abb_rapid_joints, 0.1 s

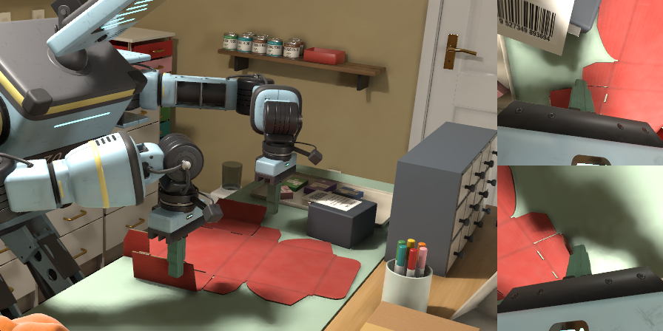R joints 119 33 -77 85 84 -100 48, 591 -194 52, 1 0 -100, 5 -100 0, 0. L joints 124 35 -86 90 90 -94 57, 572 185 49, 0 0 -100, 5 -100 0, 0. Torso joints 298. Base. Camera 1267 -1124 622, -48 82 -31, 85 52 6
T_ROB_R: MoveAbsJ [118.5,33.4,-76.9,85.3,84.2,-99.5,47.9], vmax, fine, tool0;
T_ROB_R: g_MoveTo 0.0;
T_ROB_L: MoveAbsJ [124.0,35.0,-85.8,89.7,90.3,-94.4,57.4], vmax, fine, tool0;
T_ROB_L: g_MoveTo 0.0;
Set_torso [298.0];
Set_base [0.0,0.0,0.0];

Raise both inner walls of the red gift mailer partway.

T_ROB_R: MoveAbsJ [118.8,31.6,-77.0,82.4,83.8,-99.3,45.1], vmax, fine, tool0;
T_ROB_L: MoveAbsJ [123.9,35.7,-85.7,90.3,90.2,-94.3,59.1], vmax, fine, tool0;
Set_base [0.1,0.0,0.0];
